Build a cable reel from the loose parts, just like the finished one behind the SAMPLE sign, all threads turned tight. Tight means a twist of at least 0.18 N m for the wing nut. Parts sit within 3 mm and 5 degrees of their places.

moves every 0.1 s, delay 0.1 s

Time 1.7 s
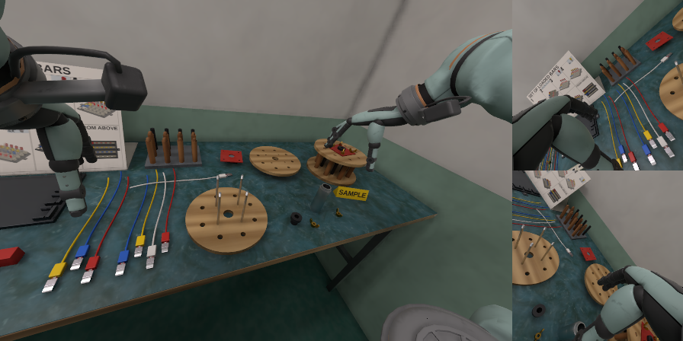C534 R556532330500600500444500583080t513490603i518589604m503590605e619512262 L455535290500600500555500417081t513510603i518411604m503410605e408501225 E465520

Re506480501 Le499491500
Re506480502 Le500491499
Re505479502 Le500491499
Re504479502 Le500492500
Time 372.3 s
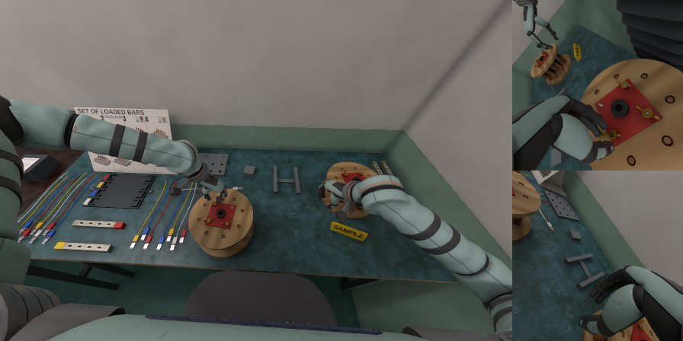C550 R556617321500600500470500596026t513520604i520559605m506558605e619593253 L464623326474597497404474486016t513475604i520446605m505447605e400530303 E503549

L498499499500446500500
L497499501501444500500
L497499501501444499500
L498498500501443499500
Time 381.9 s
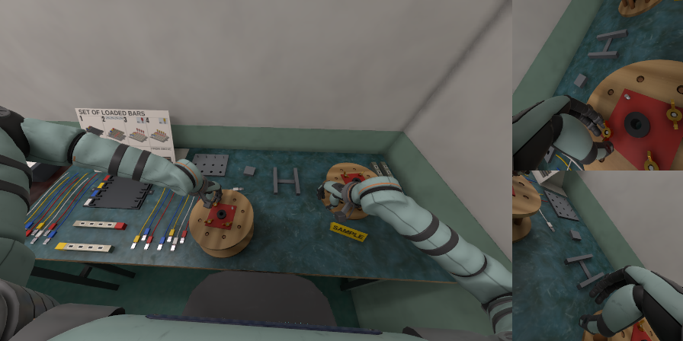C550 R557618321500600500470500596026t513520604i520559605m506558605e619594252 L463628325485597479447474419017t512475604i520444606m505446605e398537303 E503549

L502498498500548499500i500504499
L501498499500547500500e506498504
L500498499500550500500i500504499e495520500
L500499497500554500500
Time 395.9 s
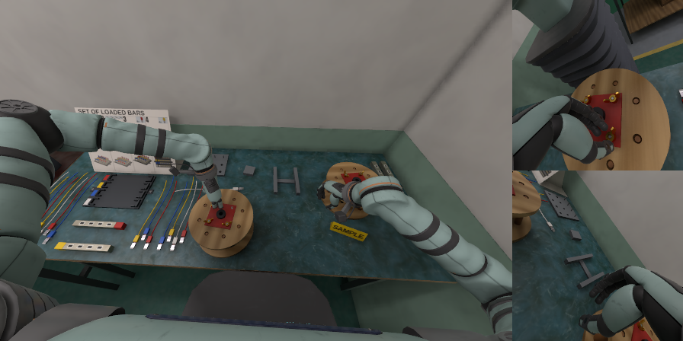C550 R556618321500600500470500596026t513520604i520559605m506558605e618594252 L464624325482597518435474571014t513474604i520449605m505446605e404538307 E503549

L500499501500444500500
L499499501500445499500
L499499501500449499500
L499498499500452499500e496493496
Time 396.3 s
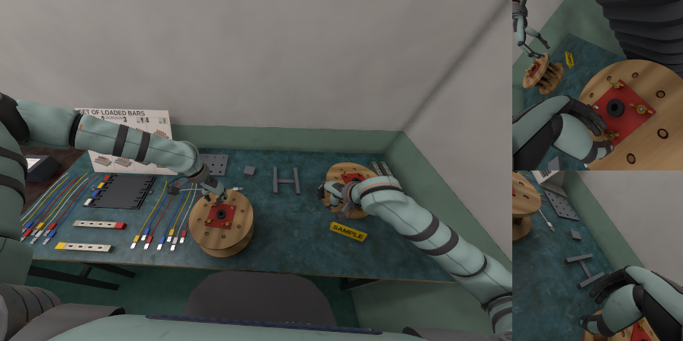C550 R556618321500600500470500596026t513520604i520559605m506558605e618594253 L464624326474597500403474498015t513474604i520447605m505446605e401530304 E503549

L498498499500451500500e484517492
L497499501500447500500
L496499501501444500500
L498498500501443500500
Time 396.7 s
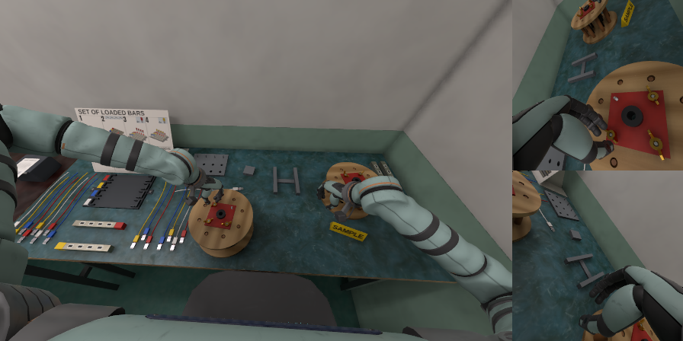C550 R556618321500600500470500596026t513520604i520559605m506558605e618594253 L463624325482597482431474432015t513474604i520447605m505446605e397532302 E503549

L499499499501443500500
L499499498501444500500
L498499497501445500500e522499515
L498499497500446500500
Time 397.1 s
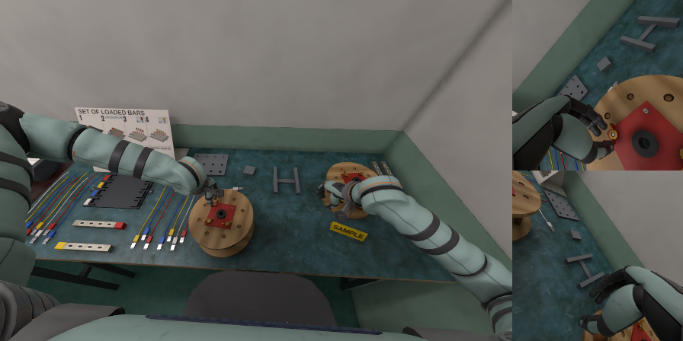C550 R556618321500600500470500596026t513520604i520559605m506558605e618593253 L463624325502597475506475403015t513474604i520447605m505446605e400536305 E503549

L499504498
L500513499500506501500
L500513500500534501500
L500505499500549500500
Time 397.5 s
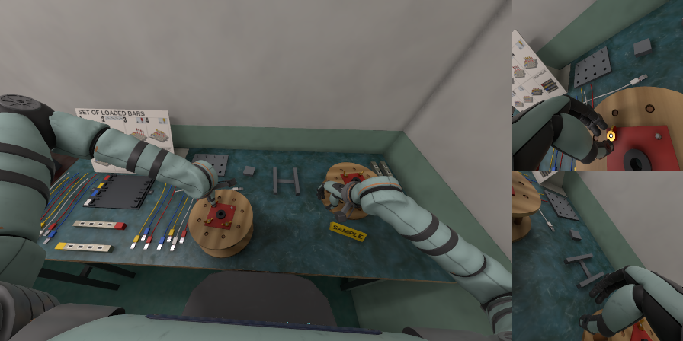C550 R556618321500600500470500596026t513520604i520559605m506558605e618594253 L463626325512597478547475415015t513474604i520447605m505446605e406538308 E503549

L500500498500555500500e479496487
L501499498500557500500
L502499499499558500500i500501500
L502498498499558500500
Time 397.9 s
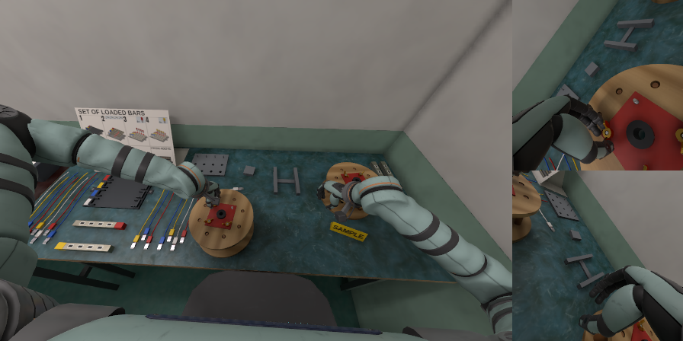C550 R557618321500600500470500596026t513520604i520559605m506558605e619594253 L463628325491597477468475408016t513475604i520445605m505446605e399538303 E503549

L502498498500554499500i500502500e511478504
L501499498500548499500i500503500
L501498498500545500500e511494506
L501498498500548501500i500503500e495517500
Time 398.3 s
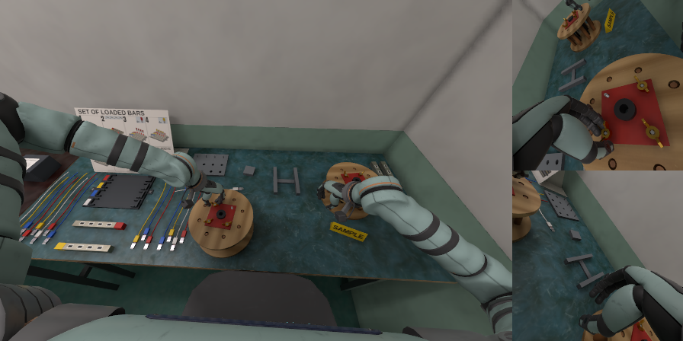C550 R556618321500600500470500596026t513520604i520559605m506558605e618594252 L463628325477597489412475460016t513474604i520445606m505446605e402529304 E503549

L500499497500553500500
L499500496499557499500i500503499
L499498496499558500500i500503499
L500499496500558500500
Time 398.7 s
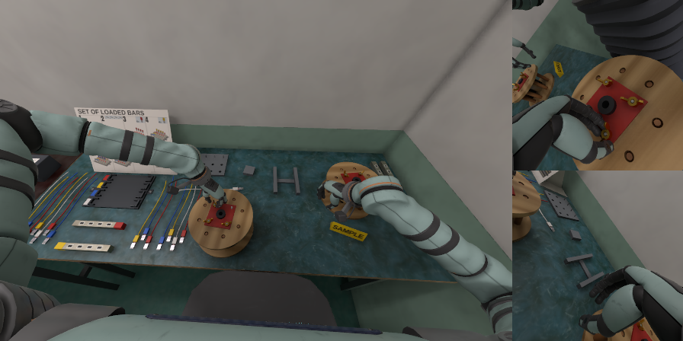C550 R556618321500600500470500596026t513520604i520559605m506558605e618593253 L464628325476597509409475533016t513474604i520446606m505446605e401538305 E503549

L500499497500558500500e518510511
L499499497500558500500
L498499497500556500500
L498499497500537501500
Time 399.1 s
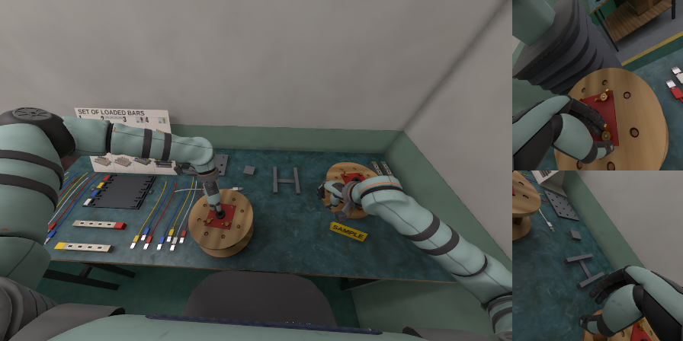C550 R556618321500600500470500596026t513520604i520559605m506558605e618594253 L464628325492597523468475591015t513474604i520447605m505447605e407543309 E503549

L498499498500514501500
hold
hold
hold
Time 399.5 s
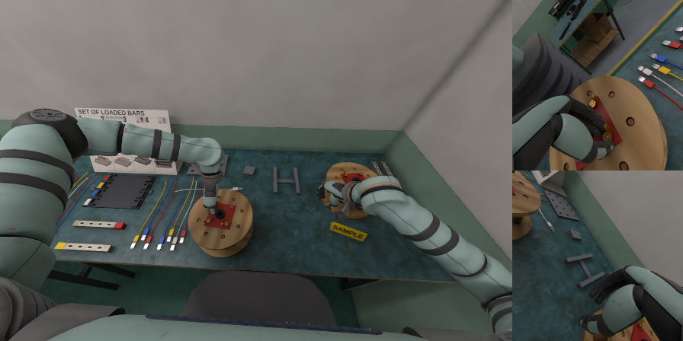C550 R556618321500600500470500596026t513520604i520559605m506558605e618594253 L464628324500597524500476597015t513475604i520448605m505446605e410544311 E503549

Lt499500501i501500500
L499497500501492500500e498497499
L499493500501472500500
L499490501501455499500e485489492
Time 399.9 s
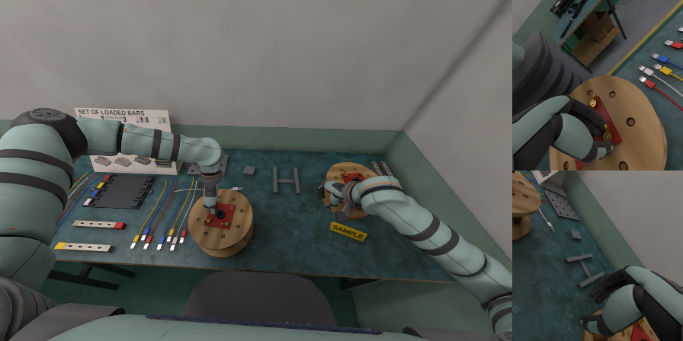C550 R556618321500600500470500596026t513520604i520559605m506558605e618594253 L464628325498597525495475597016t513475605i520447605m505446605e410544311 E503549

L500489501500447499500t500500499e481487489
L500490501500445499500i499499500e484487490
L500494501500445500500
L500498501500444500500
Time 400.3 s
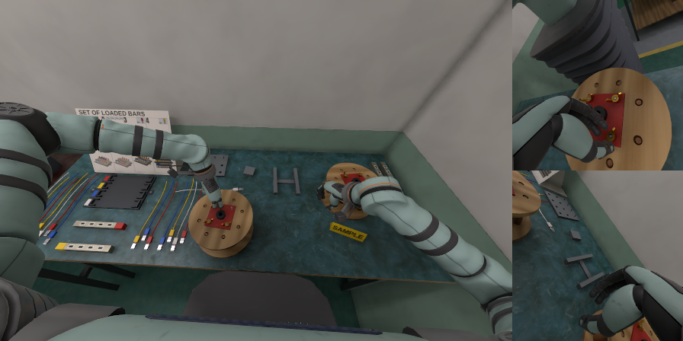C550 R556618321500600500470500595026t513520604i520559605m506558605e618594253 L464624325482597518430474567015t512475604i521447605m505446605e403538306 E503549

L500497502500444499500
L499498501500446499500
L498499500500448499500
L499499499500450499500e495497496
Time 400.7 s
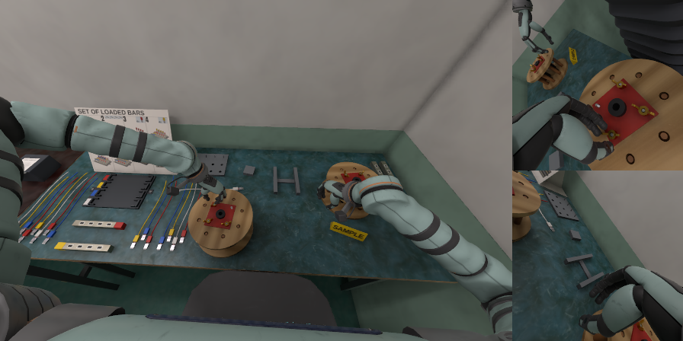C550 R556618321500600500470500596026t513520604i520559605m506558605e618593253 L463624326474597498404474492016t512475604i520446605m505446605e400530303 E503549

L499499499500448500500
L497498501501445500500
L497499501501444500500
L498499500501444500500
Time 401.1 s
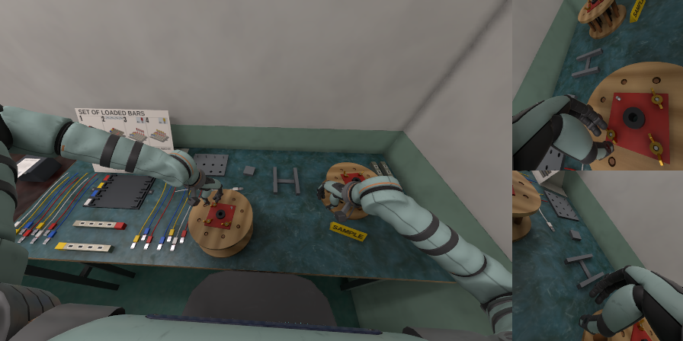C550 R556618321500600500470500596026t513520604i520559605m506558605e618594253 L463624325483597481438474426016t512475604i520446605m505446605e397532302 E503549

L498499499501443500500
L498498498501444500500
L499499497500445500500e524499516
L499500497500452500500
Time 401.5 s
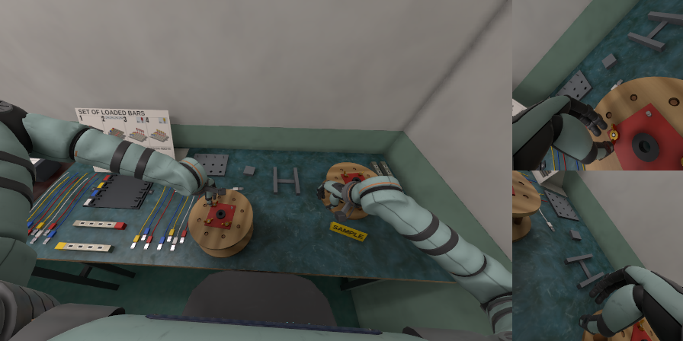C550 R556618321500600500470500596026t513520604i520559605m506558605e618594253 L463624325504597476514475404016t512475604i520446605m505446605e401536305 E503549

L499508498500484501500
L500515499500518501500
L500510499500540500500
L500502499500551499500
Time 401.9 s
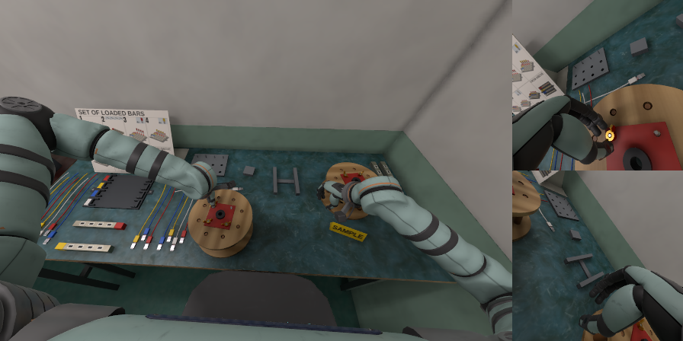C550 R556618321500600500470500596026t513520604i520559605m506558605e618594253 L463628325509597477538475411016t512475604i520446605m505446605e405539308 E503549

L501499499500556500500e482495488
L501498499500557500500
L503499499500557500500
L503499500500553500500e505484501
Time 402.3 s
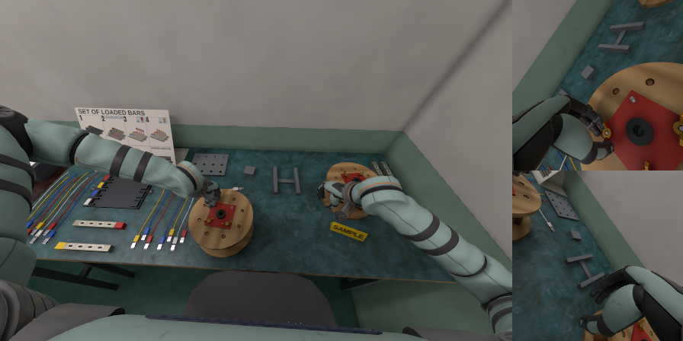C550 R557618321500600500470500596026t513520604i520559605m506558605e619594253 L463628325490597477462475411017t513475604i520445606m505446605e398537303 E503549

L502499500500532499500i500503499
L501498499500511499500
Lt499498500
Li501502500
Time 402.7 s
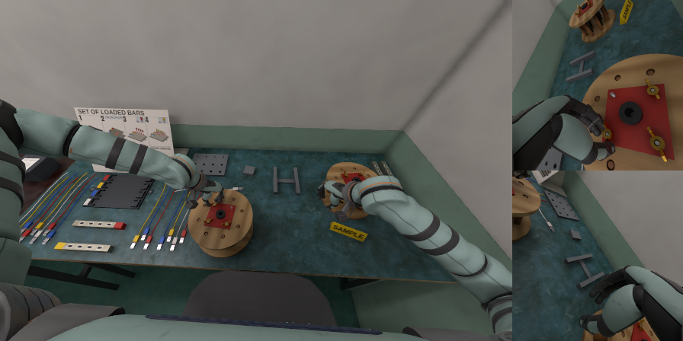C550 R556618321500600500470500596026t513520604i520559605m506558605e618594252 L463628326481597485423476441018t513477604i519446605m505446605e399533303 E503549

R500498500 L500497498t499502500i501498500m500496500
R500494504 L501490498t499503500i501497500m500495500
R500489510 L501480498t499504500i501497500
R500481520 L499463499i500498500
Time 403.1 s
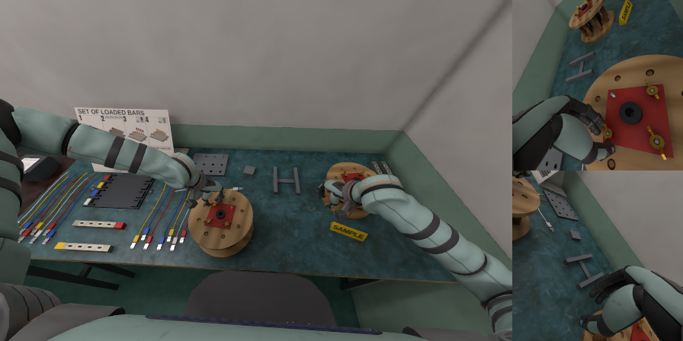C550 R556617322500600500470500596026t513520604i520559605m506558605e618593254 L463627326481597485423475441022t513478605i520443605m505444605e399531303 E503549

R500474528 L496450501t500501500
R500474529 L485451508501501499500
R499478525 L472460518502503498500
R498487515 L458475527502504497500
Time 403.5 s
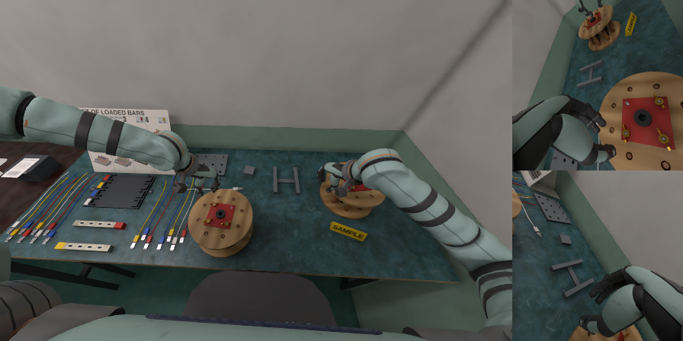C550 R556608333500600500470500595026t513520604i520559605m506558605e617588266 L460609328481597486423477441026t512480605i520441605m505441605e395518295 E503549

R499497506 L449489532503504496500
R499500501 L445495533503505495500
L443496531503505495500
L442497528504505495500e486517488
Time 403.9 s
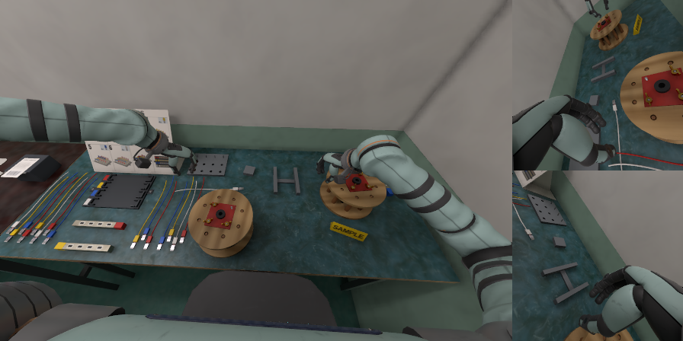C550 R556605338500600500470500595026t513520604i520559605m506558605e616586269 L440602341487599491418484445026t513480605i520441605m505441605e384521284 E503549

R501499499 L441497526504505495500e490516492
L441497523504505495500
L443499520504505495500e494525499
L453503515503505496500e497527503
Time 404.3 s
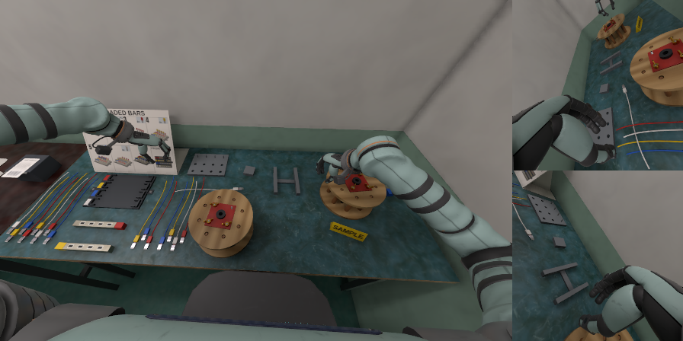C550 R556606338500600500470500595026t513520604i520559605m506558605e616586269 L414601353495600496413494451026t513480605i520441605m505441605e379529280 E503549

L466509510502503497500e499527505
L482514505e500522505
L495514501501500500500e501516503
L501508499
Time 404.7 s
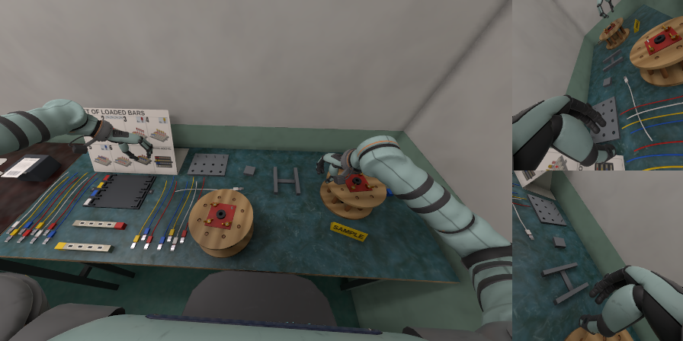C550 R557605338500600500470500596026t513520604i520559605m506558605e616586269 L399605359500600499411500455026t513480605i520441605m505441605e379540281 E503549

hold
hold
hold
hold
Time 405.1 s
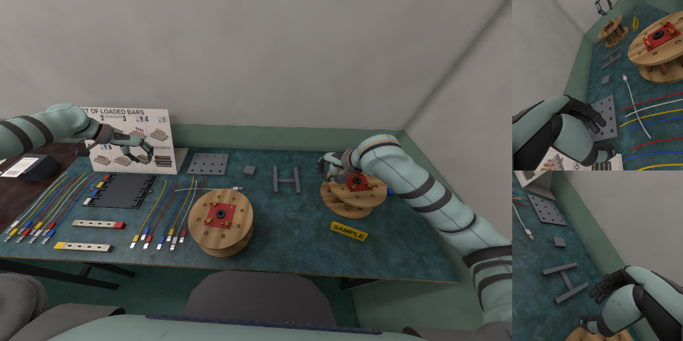C550 R556605338500600500470500596026t513520604i520559605m506558605e616586269 L398607359500600500411500455026t513480605i520441605m505441605e378541281 E503549

hold
L502498499
L503498499
hold
hold
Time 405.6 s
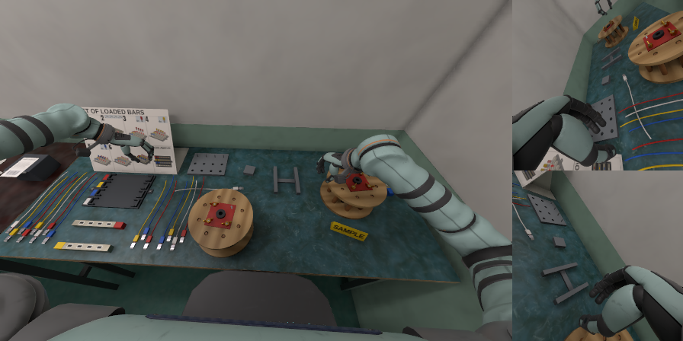C550 R556605338500600500470500596026t513520604i520559605m506558605e616586269 L399607359500600500411500455026t513480605i520441605m505441605e378541281 E503549

hold
R501498499
hold
L501497499
R500498499e501503504 Le499506499
Re502505506 Le498508499
Re503506508 Le498509499
